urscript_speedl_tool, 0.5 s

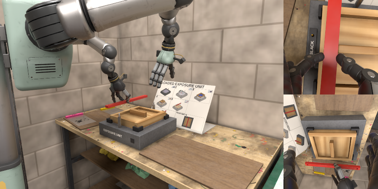R 106 134 970, -9 96 26, -65 14 -75, 126, tips 0 -76 145, 23 74 147, 0 74 147, -23 74 147. L -105 282 1169, 33 87 36, 75 -1 -66, 19, tips 0 18 144, 23 -89 140, 0 -18 146, -23 -78 145. Base. Camera 477, 0 21 98, 100 2 0

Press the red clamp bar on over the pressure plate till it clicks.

speedl(in_tool([0.003, 0.001, -0.001, 0.00, 0.00, 0.00]), a=5) # right
rq_move(1) # right
set_thumb([0.000, 0.000, 0.000]) # right
set_index([0.000, 0.000, 0.000]) # right
set_middle([0.000, 0.000, 0.000]) # right
set_ring([0.000, 0.000, 0.000]) # right
speedl(in_tool([-0.009, 0.148, 0.010, 0.00, 0.00, -0.03]), a=5) # left
rq_move(247) # left
set_thumb([0.000, 0.000, 0.000]) # left
set_index([0.000, 0.000, 0.000]) # left
set_middle([0.000, 0.000, 0.000]) # left
set_ring([0.000, 0.000, 0.000]) # left
set_base([0.000, 0.000, 0.002])
